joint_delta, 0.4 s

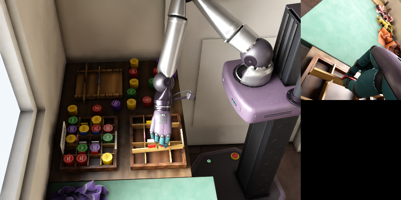R joints 47 63 55 120 -22 11 -67, 429 127 87, 4 8 -100, 26 96 9, 0, tips 16 40 124, 17 52 126, 7 45 63, -10 43 56, -22 42 50. Torso joints 764. Base. Camera 687 1018 1287, -15 -68 -72, -98 22 0

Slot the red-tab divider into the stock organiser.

R546545512511501471489500t505521491i503477489m500500500r500500500l501499501 B500500500
